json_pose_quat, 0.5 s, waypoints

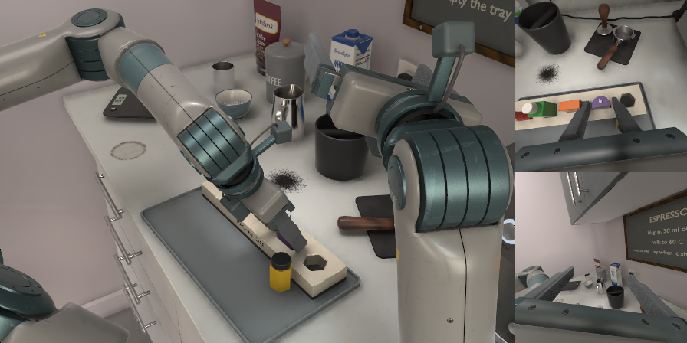R 527 -365 387, 76 65 -7, 61 -74 -29, 128. L 527 -255 57, 48 -13 -87, -26 -97 0, 52. Camera 17 -610 619, 63 52 -58, 62 -78 -1
{"right": {"position": [0.527, -0.365, 0.387], "rotation": [0.329, -0.716, -0.149, -0.597], "gripper": 0.128}, "left": {"position": [0.527, -0.255, 0.057], "rotation": [0.033, 0.959, -0.126, 0.254], "gripper": 0.052}}

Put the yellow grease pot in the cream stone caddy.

{"left": {"position": [0.513, -0.263, 0.097], "rotation": [0.043, 0.952, -0.162, 0.257]}}
